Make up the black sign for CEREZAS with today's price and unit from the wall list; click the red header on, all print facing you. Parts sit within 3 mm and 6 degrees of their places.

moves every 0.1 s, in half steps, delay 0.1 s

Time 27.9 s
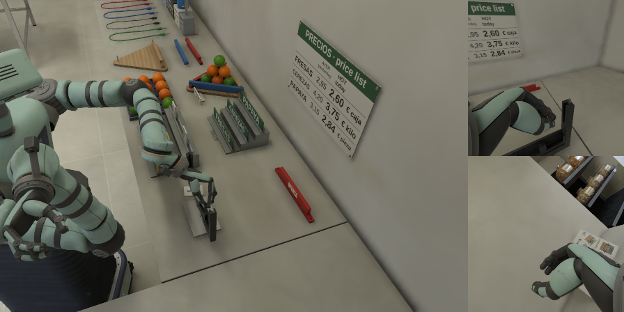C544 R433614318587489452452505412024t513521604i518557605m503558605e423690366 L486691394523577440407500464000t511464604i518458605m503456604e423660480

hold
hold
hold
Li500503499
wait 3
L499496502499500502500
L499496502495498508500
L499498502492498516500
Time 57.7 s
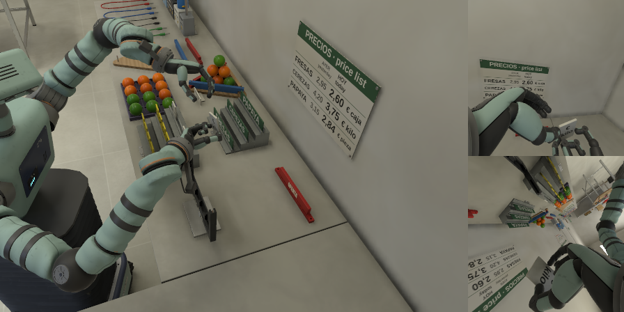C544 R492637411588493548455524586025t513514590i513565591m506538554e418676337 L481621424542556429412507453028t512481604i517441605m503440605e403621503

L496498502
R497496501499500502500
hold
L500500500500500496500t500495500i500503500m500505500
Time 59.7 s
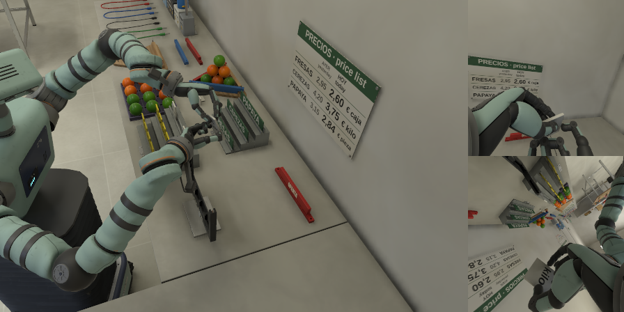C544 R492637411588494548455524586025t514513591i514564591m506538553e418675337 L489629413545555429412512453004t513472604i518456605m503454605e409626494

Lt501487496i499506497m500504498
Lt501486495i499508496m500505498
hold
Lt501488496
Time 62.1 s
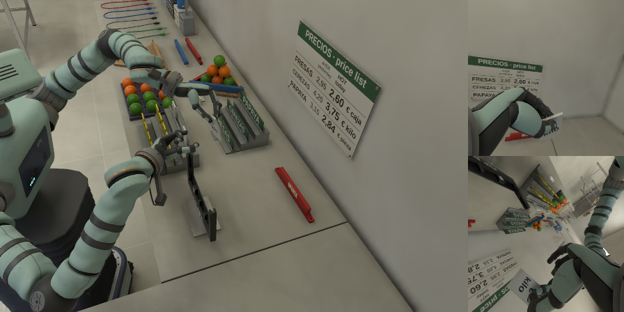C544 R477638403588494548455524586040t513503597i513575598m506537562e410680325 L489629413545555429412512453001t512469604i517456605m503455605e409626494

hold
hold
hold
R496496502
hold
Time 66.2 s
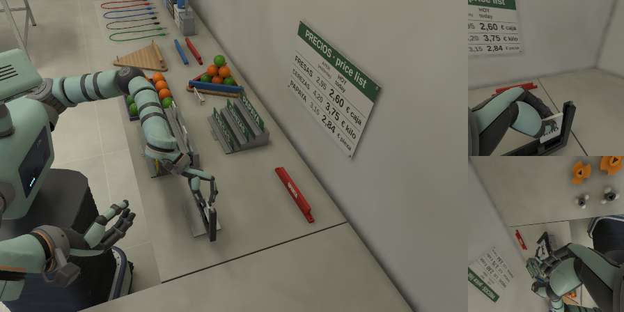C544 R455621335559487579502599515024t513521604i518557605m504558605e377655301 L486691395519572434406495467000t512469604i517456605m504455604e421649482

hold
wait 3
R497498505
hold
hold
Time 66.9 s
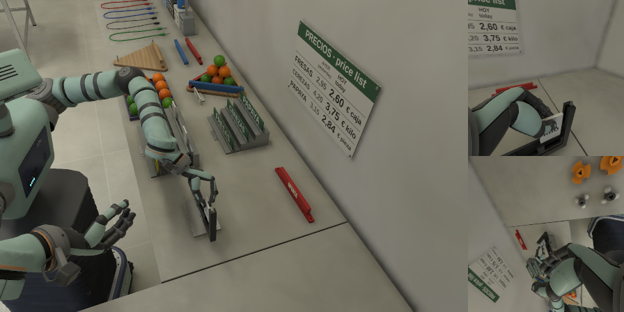C544 R455621335560487579501599515024t513521604i518557605m504558605e377655301 L486691395519572434406495467000t512469604i517456605m504455604e421649482

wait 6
L498500503494500498500
L499502502484500495500
L501506503483500494500
L501508503
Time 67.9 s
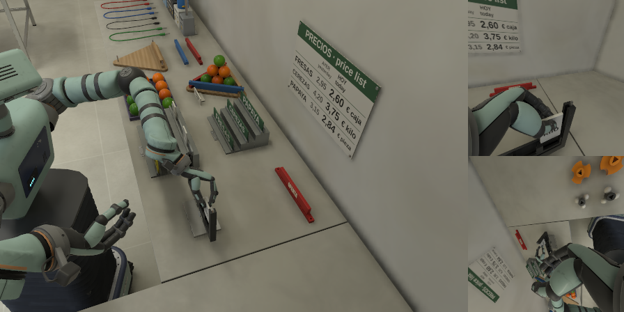C544 R455621335560487579501599515024t513521604i518557605m504558605e377655301 L486691394521568430406495467000t512469604i517456605m504455604e422651484

L501508503
L502504504
L501502506
L500502504
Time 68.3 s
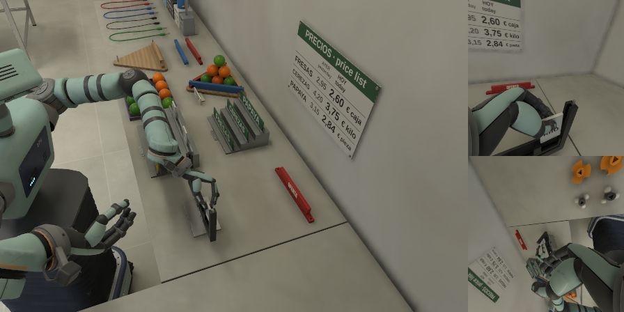C544 R455621335560487579501599515024t513521604i518557605m504558605e377655301 L487693395522565427406495467000t512469604i517456605m504455604e422654485

L497504505
L496504507t499489496m500504498
L497502505502500501500
L498502499506500502500
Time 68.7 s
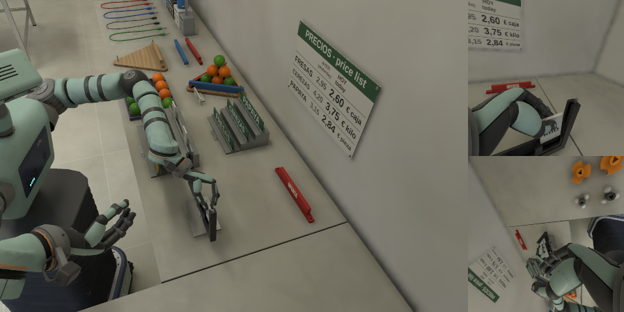C544 R455621335560487579501599515024t513521604i518557605m504558605e377655301 L487695395521565427406495467000t512469604i517456605m503455604e422655486

L499504494509500504500
L499504494509500504500
L498502496509500504500
L497504498508500503500
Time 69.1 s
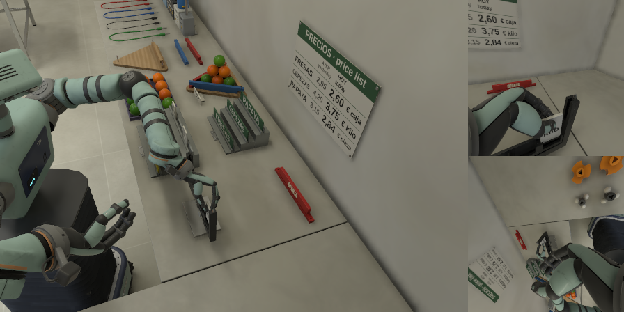C544 R455621335560487579501599515024t513521604i518557605m504558605e377655301 L488696394520570432406495467000t512468604i517456605m503455604e422653481

L497506501
L499508502
L499508502
L496508502
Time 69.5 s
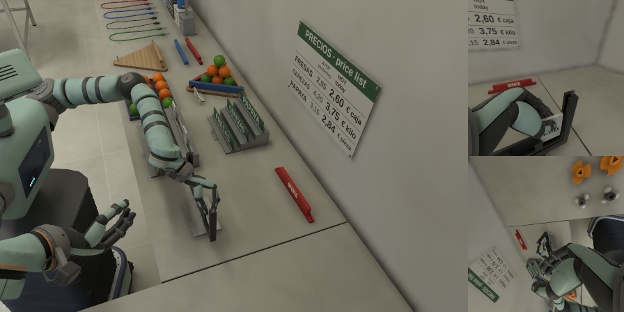C544 R455621335560487579501599515024t513521604i518557605m504558605e377655301 L488698394519572434406494467000t512468604i517456605m503455605e422654480

L496508502
L498508503
L498506503
L496504502
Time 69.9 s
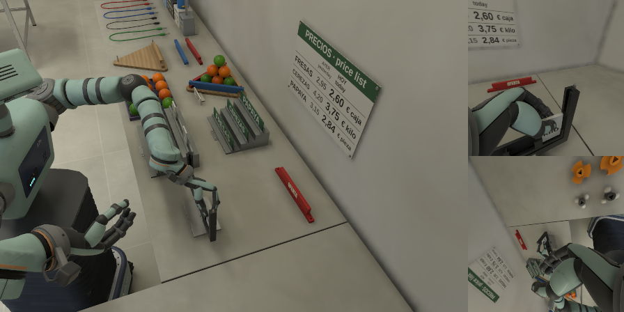C544 R455621335560487579501599515024t513521604i518557605m504558605e377655301 L488701394519572434406494467000t512468604i517456605m503455604e422656480

L497502501
hold
hold
Lt500490496i500506497
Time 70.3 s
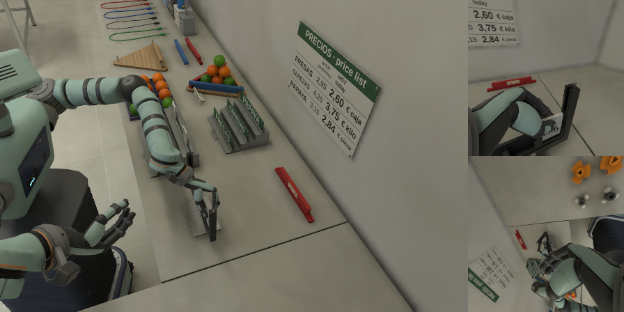C544 R455621335560487579501599515024t513521604i518557605m504558605e377655301 L487701394519572434406495467000t512468604i517456604m503455604e422656480

L499498502t500495499i500503499m500502500
Lt500501500i500499500m500499500
L498496503
Lt500502500i500498500m500498500
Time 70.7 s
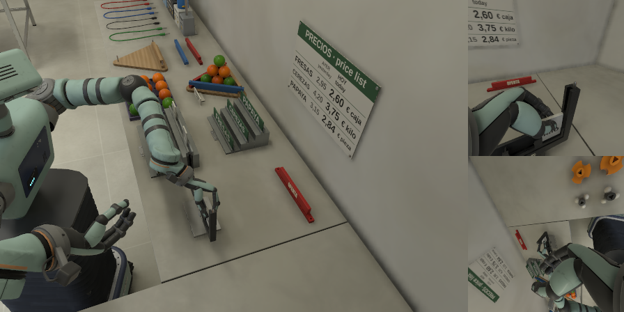C544 R455621335560487579501599515024t513521604i518557605m504558605e377655301 L488701394519572434406494467002t512470604i517455605m503454605e423656480

L496494502t500502500i500498500m500497500
L496490502t500504500i500496500m500496500
L496484502t500508500i500490500m500490500
L497466501
L495446504t501505500
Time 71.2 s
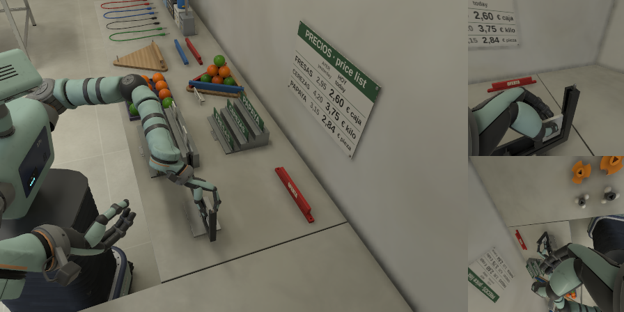C544 R455621335560487579501599515024t513521604i518557605m504558605e377655301 L488700394519572434406494467011t512474604i517450605m503450605e422655480

L483434515503498499500i501496500
L464430529506498499500
L445438545508500498500e477436542
L430450560510500499500i500500501
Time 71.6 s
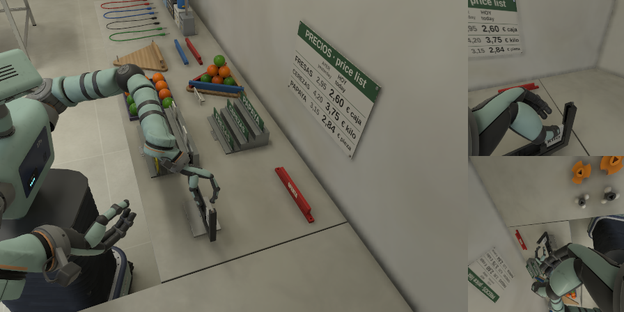C544 R455621335560487579501599515024t513521604i518557605m504558605e377655301 L483686398520574436406496466023t513479604i518443605m503443605e418642487

L424464570510500499500
L422476576512500500500
L426486578512500500500
L427494579510500499500
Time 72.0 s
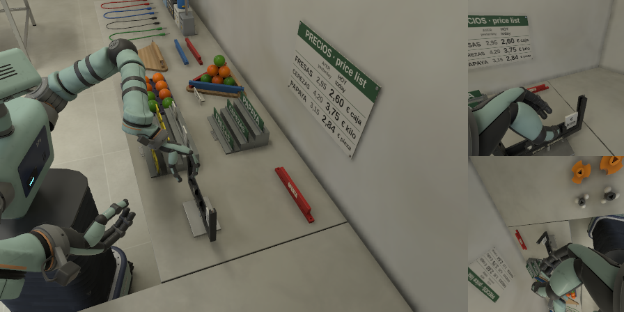C544 R455621335560487579501599515024t513521604i518557605m504558605e377655301 L467679413521578442406500465023t513479604i517443606m503443605e411631502

L435504586510498499500
L443514592512498500500
L455520595512500500500
L469528599512500500500
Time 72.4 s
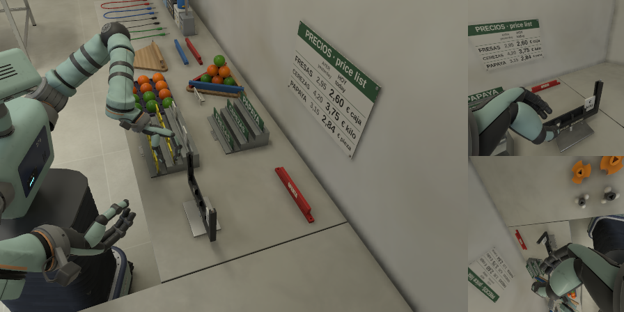C544 R455621335560487579501599515024t513521604i518557605m504558605e377655301 L455680429523582447407503465023t513479604i517443606m503443605e404628515

L482534602512498500500
L490536601512498500500
L493538600510500499500
L490540596510500499500
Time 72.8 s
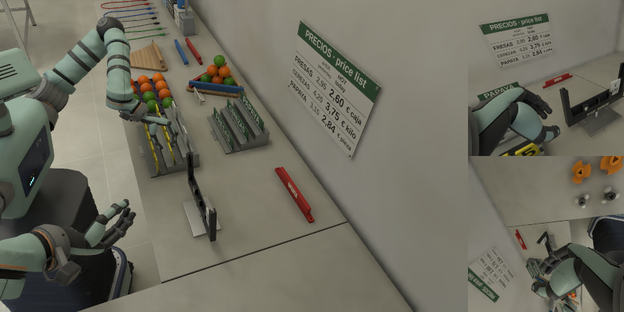C544 R455621335560487579501599515024t513521604i518557605m504558605e377655301 L451688451524585454407507464023t513479604i517443606m503443605e395632531

L482536586510498499500e452524552
L478532574509498501500e454518542
L478522552507500500500
L483514534
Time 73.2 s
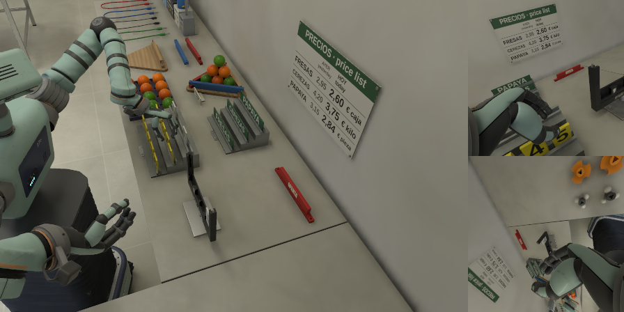C544 R455621336560487579501599515024t513521604i518557605m504558605e377655301 L447697471525588460407510465023t513479604i517443606m503443605e382639546

L489506517
hold
hold
hold
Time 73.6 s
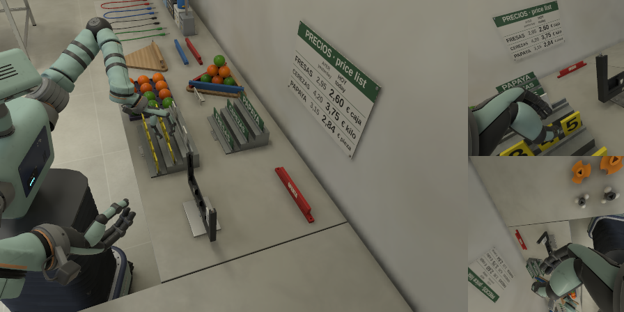C544 R455621336560487579501599515024t513521604i518557605m504558605e377655301 L445698475525589461407511465023t513479604i517443606m503443605e380640547

hold
L505508489t500498501i500504500m500502501
L512520477499500502500t500496501i500506500m500504501
L513526473t500496500i500506499m500505500
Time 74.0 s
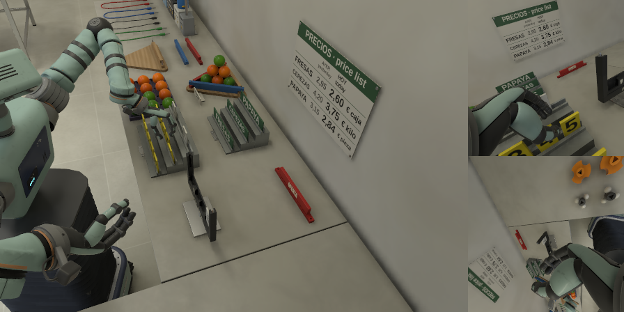C544 R455621336560487579501599515024t513521604i518557605m504558605e377655301 L446700473525589461407510465022t513478604i517444606m503444605e385640545

L513526473t500494500i500507500m500506500
L509522479t500494500i500506500m500506500
L504516486500500500500t500495500m500505500
L502510494t500495500i500507500m500506500
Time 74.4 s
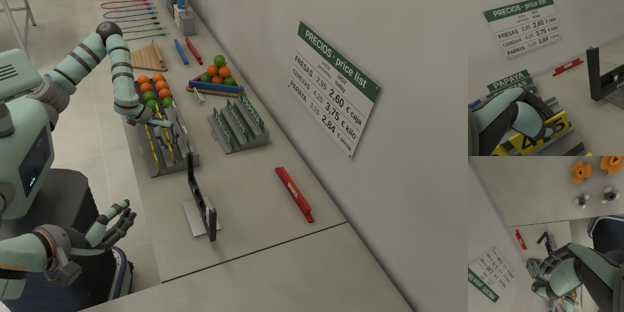C544 R455621335560487579501599515024t513521604i518557605m504558605e377655301 L449706467524589461407509465008t513472605i517452606m503450606e392641540

L500504500t500494500m500506500
Lm500506500
L497500501t500497499i500505498m501502499
Lt501491496i499507497m501503497
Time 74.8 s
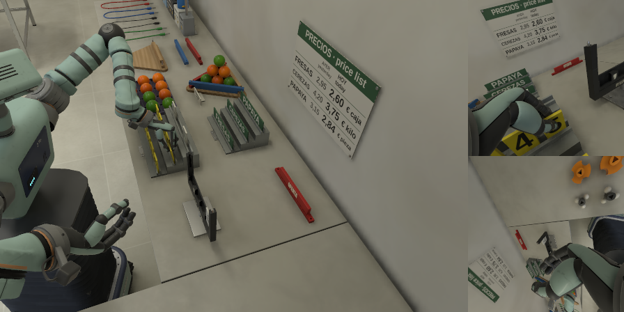C544 R455621336560487579501599515024t513521604i518557605m504558605e377655301 L450707467524589461407510465002t513469606i518455606m503455607e393642540

Lt501486494i499510496m501504497
Lt501484494i499510496
L496494500
L494472501
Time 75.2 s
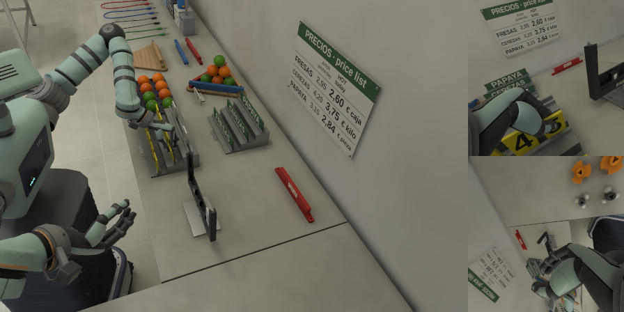C544 R455621336560487579501599515024t513521604i518557605m504558605e377655301 L450707467524589461407509465000t513469605i517457606m504456605e393642540

L495448497
R494496501499500497500 L497428479500500500500
L502422456499500502500e507456467
L506428435
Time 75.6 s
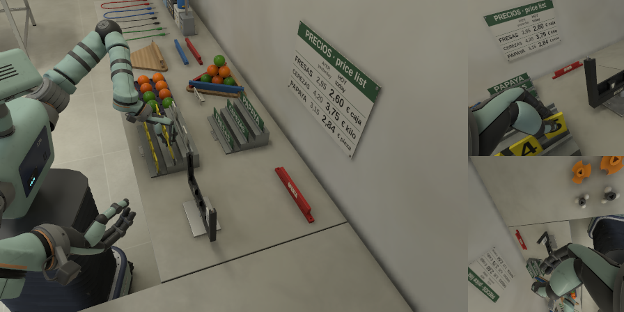C544 R455621336560487579502599515024t513521604i518557605m504558605e377655301 L450698465524589461407509465000t512470605i517458605m504455605e391638539

L510436418500500504500
L514448409t504484494i499507497m500504498
L519458405498500503500
L526470405
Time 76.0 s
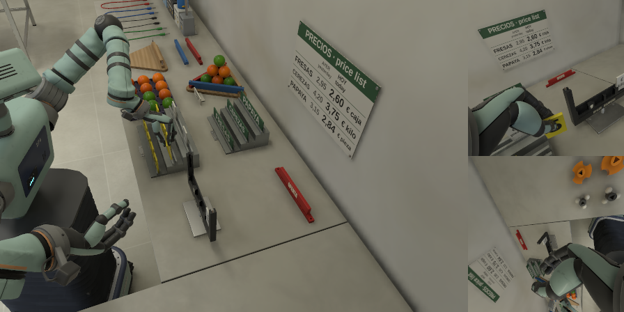C544 R455621335560487579502599515024t513521604i518557605m504558605e377655301 L453683445521590461407506464000t512470605i517458605m504455605e400627520

L534480407497500501500
L546494411496500502500
L556508417
L565522425497500501500
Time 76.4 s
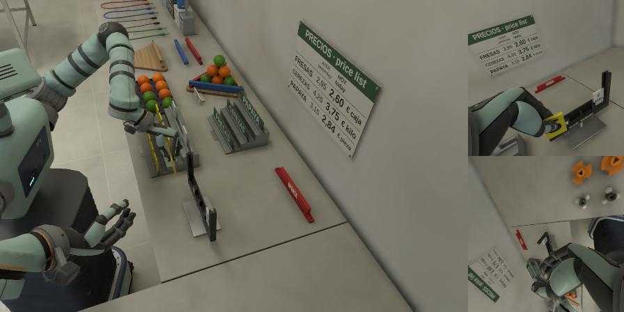C544 R455621335560487579502599515024t513521604i518557605m504558605e376655301 L460680426519590460407503464000t512470605i517458605m504456605e407626505

L569530433497500501500
L565534444497500501500
L557530456497500501500
L544522469
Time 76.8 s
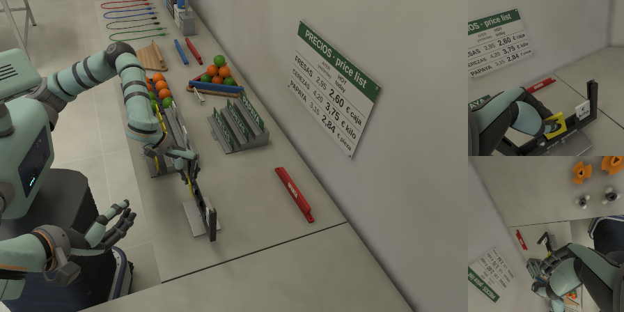C544 R455621335560487579502599515024t513521604i518557605m504558605e377655301 L474687410516590459407501464000t512470605i517458605m504456605e415635488

L529514481
L513508494
hold
hold
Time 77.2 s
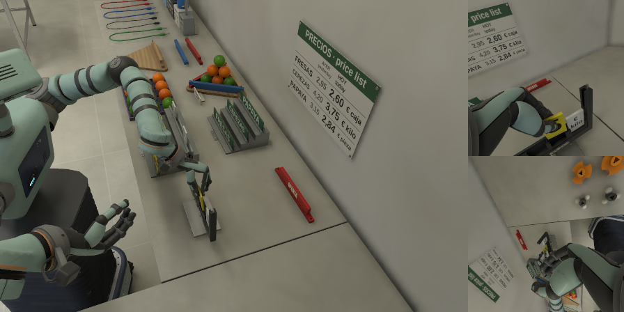C544 R455621335560487579502599515024t513521604i518557605m504558605e376655301 L481691404516590458407500464000t512470605i517458605m504456605e417640480

hold
hold
hold
hold
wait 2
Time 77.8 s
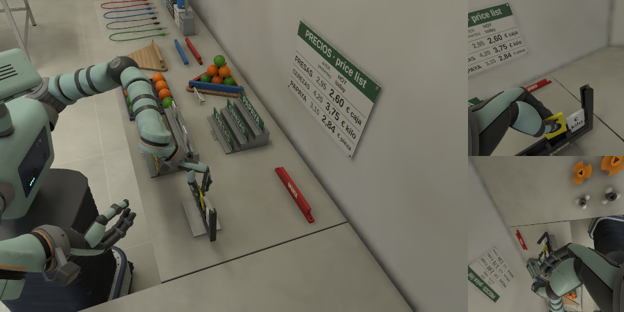C544 R455621335560487579502599515024t513521604i518557605m504558605e376655301 L481691405516589458407500464000t512470605i517458605m504456605e417640481

Lt504483493i500506497m500503498
hold
L499496502502498504500
L502496501506492509500
L505498503510488511500
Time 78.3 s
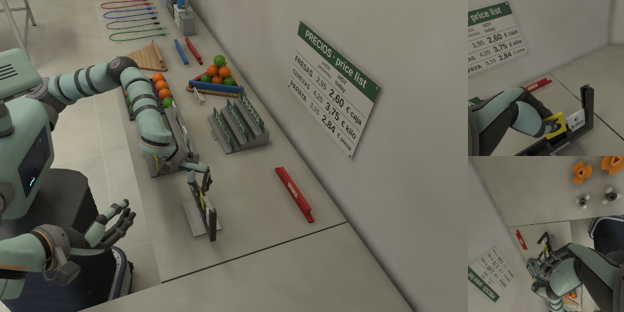C544 R455621335560487579502599515024t513521604i518557605m504558605e376655301 L482691405515591461408498462000t512470604i517458605m503455605e417640478

L505498503509488513500
L503500502508490510500
L501504503
L501506503
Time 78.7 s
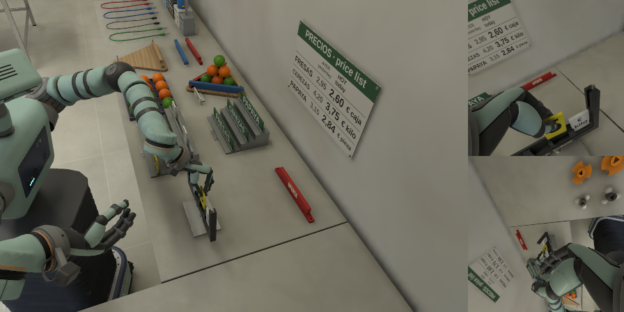C544 R455621335560487579502599515024t513521604i518557605m504558605e376655301 L483692405511594467411494455000t512470604i517458605m503455605e417641473

L502504504
L502504504
L501504503
L499502502
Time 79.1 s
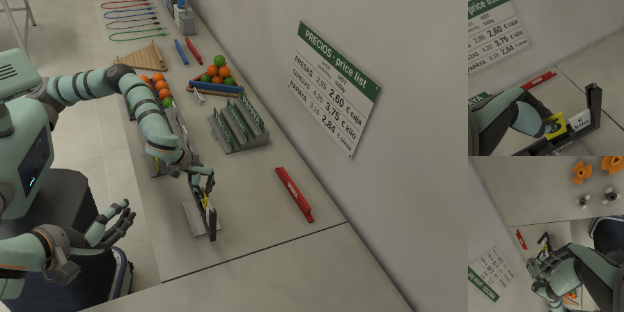C544 R455621335559487579502599515024t513521604i518557605m504558605e376655301 L484694405511594467411494455000t512470604i517458605m503455605e417642472

L498502499
L497502501497500501500
L497504505492500497500
L495506508489500495500
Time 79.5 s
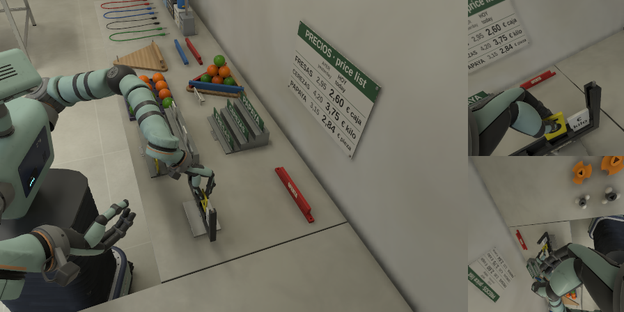C544 R455621335560487579502599515024t513521604i518557605m504558605e376655301 L484695405511593464411494455000t512470604i517458605m503456605e418643473

L493506510489500495500
L492506509491500496500
L493506507492500497500
L495508504
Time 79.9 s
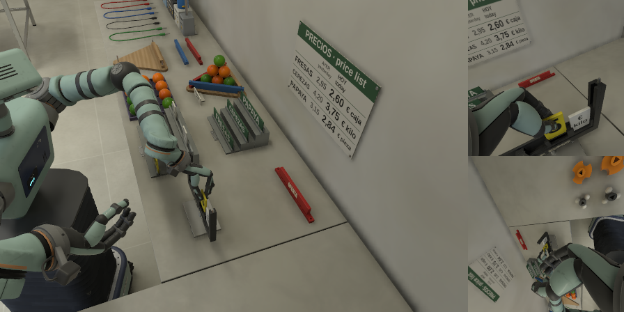C544 R455621335559487579502599515024t513521604i518557605m504558605e376655301 L483697406514590458411493456000t512470604i517458605m503455605e418643478

L498508503t505483493m500502499
L498508503
L496508502
L496508502
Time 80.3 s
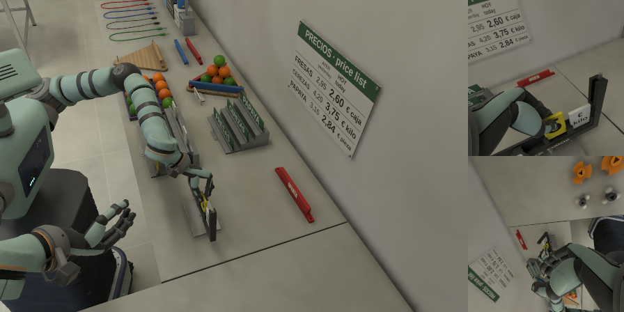C544 R455621335560487579502599515024t513521604i518557605m504558605e376655301 L483699406514589457411493456000t513469604i517457605m503455605e419644479

L498508503
L498506503
L496504502
L497502501
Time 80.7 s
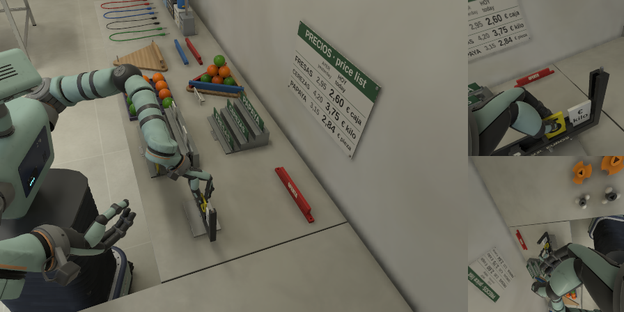C544 R455621335560487579502599515024t513521604i518557605m504558605e376655301 L483702406514589457411493456000t513469604i517457605m503455605e419646479

hold
hold
R496508521496494495500 L498496503t504485494i500506497
R492522542491490487500 Lt502493498i500503499m500501500
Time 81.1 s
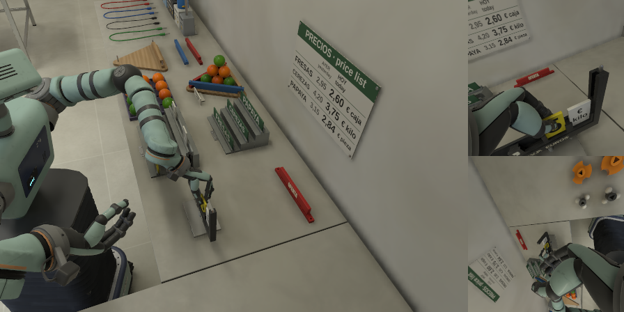C544 R455621336559487580503599515024t513521604i518557605m504558605e376655301 L483702406514589457411493456000t513469604i517457606m503455605e420646479

R483538556489484481500e489530488 Lt500501500i500499500m500499500
R473550564486480477500e479540484 L496494502
R467558562483480475500e475540484 Lt500501500i500497501m500498500
R462560559483480475500 L499492502t501501500m500497500
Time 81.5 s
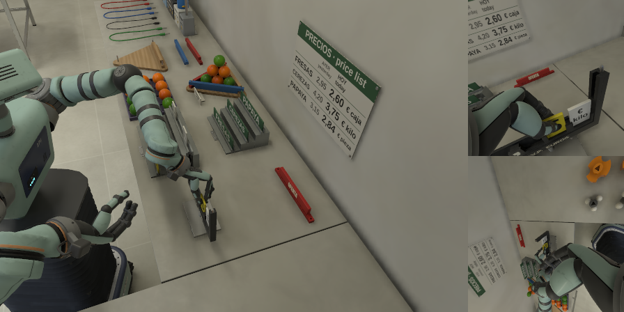C544 R450633350545487588519598505024t513521604i518557605m504558605e371663298 L483701406514589457411493456004t512472605i517457606m503454605e419646479

R461562560483478475500 L498492503t501503500i500494501m500495500
R463560564483478475500 L496484502t501509499i499485499m500490500
R467556569483478475500 L497466501t500508499i500485499m500491500
R474552574485478476500 L500444504t500505500i501487499
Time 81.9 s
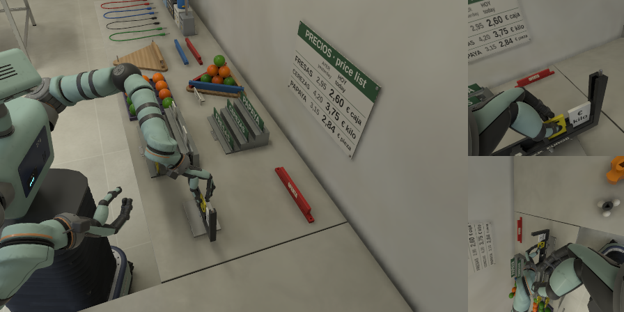C544 R443645362530491595535594498024t513521604i518557605m504558605e368670296 L483699406514589457411493456015t513476604i517450607m503447605e419645479

R478546579485478476500 L500422514498502499500i501495499
R482542583483480475500 L500408526495502497500i501500500
R487538587483480475500 L505416551493502496500t500499500
R491534587483480475500 L511432576494502494500
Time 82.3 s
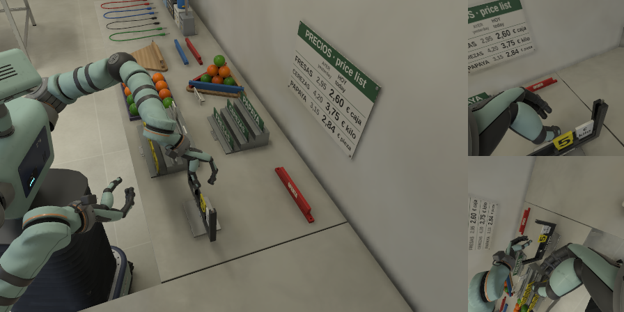C544 R439656379514498599553584494024t513521604i518557605m504558605e371676297 L484682410515588455410493457025t513480604i518442606m503443605e416638482

R495532589482480476500 L514454592494502494500
R496532590482478476500e569512533 L515470602493504496500
R498530592483480475500 L514480607493504496500
R500526593483480475500 L514486607494502494500
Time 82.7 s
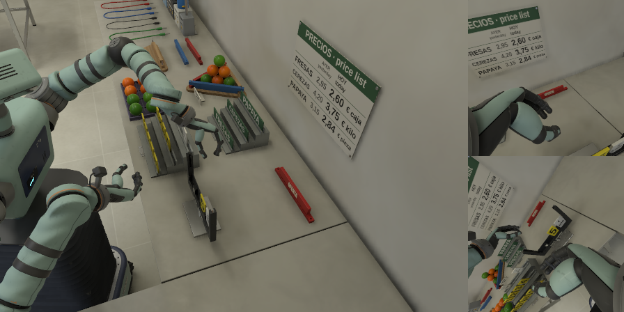C544 R437665401497512599571570494024t513521604i518558605m504558605e387678304 L488673433518585450409495460024t513479604i518442606m503443605e412635505

R501524591483480475500 L513488606494502494500
R502524592484480473500 L513488606493502496500
R504524593484480473500 L512486607493502496500
R504524593483482475500 L512482607493504496500
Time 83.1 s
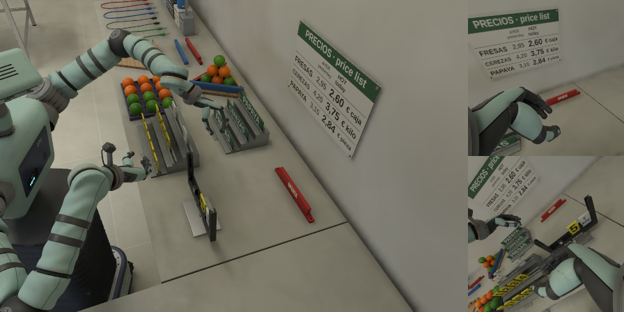C544 R437671419486523596582557498024t513521604i518558605m504558605e399679312 L491671453520582446408497461024t513479604i518442606m503443605e408637519

R506524594483482475500 L511476605494504494500
R506522594483482475500 L510472602494502494500
R507522593483480475500 L508472591495502497500
R508522591483480475500 L507472578496502495500
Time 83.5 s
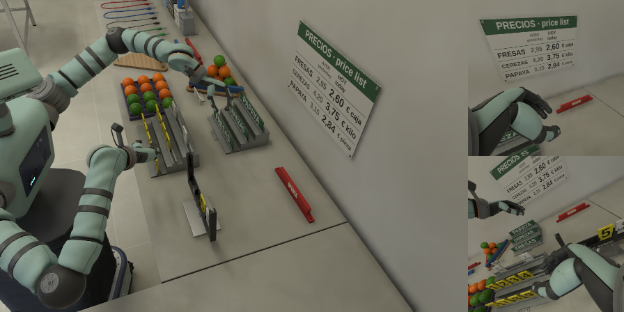C544 R438678442477540588592538507024t513521604i518558605m504558605e415677333 L494666478522578442407499464024t513479604i518442606m503443605e399642534

R510522592484482473500 L505478555
R510524592484482473500 L502482537498500499500
R511526590483482475500 L501490517498500499500
R512526589483482475500
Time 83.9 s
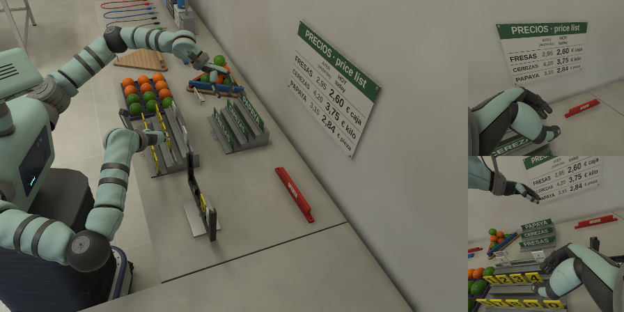C544 R440684463473556578596521518024t513521604i518558605m504558605e423673352 L496662488523577440407500464024t513479604i518442606m503443605e397643537

R512528589484482473500
R510530585484482473500e509498589
R508534572485484476500 Le504494493
R509538556487486480500
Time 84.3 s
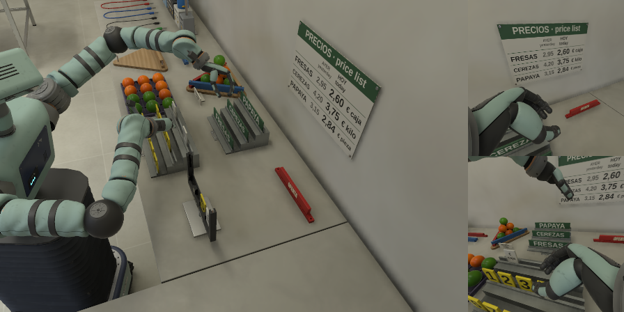C544 R442692481474570567595506531024t513521604i518558605m504558605e425672371 L496663488523577440407500464024t513479604i518442606m503443605e397643537

R508532536491490485500
R504524519495494490500
R503512507497498493500
hold
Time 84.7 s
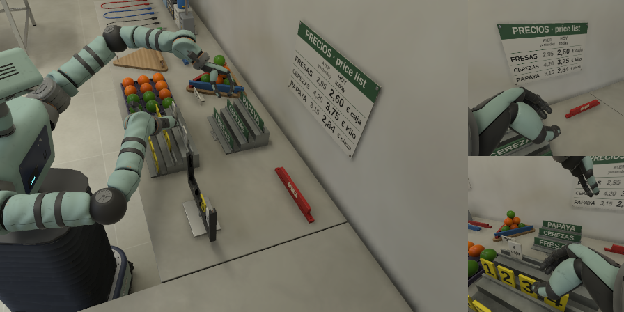C544 R443698487476575562593500536024t513521604i518558605m504558605e425673377 L496663488523577440407500464024t513479604i518442606m503443605e396642537

R499496497
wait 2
L497496498
hold
R499496494 L496496495
R498496492 L497496493
